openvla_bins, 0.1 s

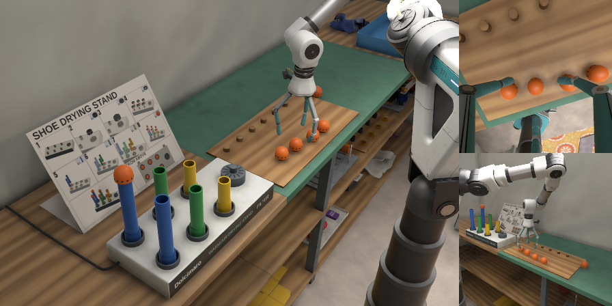R 220 -71 1537, -1 82 58, 100 -3 6, 101, tips 0 -57 200, 49 29 199, -49 29 199. Base. Camera 1742, 1 -81 -58

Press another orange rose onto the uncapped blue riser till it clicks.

128 128 128 128 128 128 148 128 128 128 128 128 128 128 128 128 128 128 128
